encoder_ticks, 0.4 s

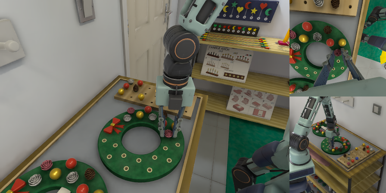R joints -30 36 10 119 -13 26 101, 361 255 61, 0 -1 -100, -79 -62 0, 26. Torso joints 423. Base. Camera 173 592 471, 53 -61 -59, -75 -66 1
1710,2452,2157,3403,1898,2348,3199,26,423,0,0,2048

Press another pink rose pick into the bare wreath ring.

1708,2446,2155,3407,1897,2347,3201,42,424,0,0,2048
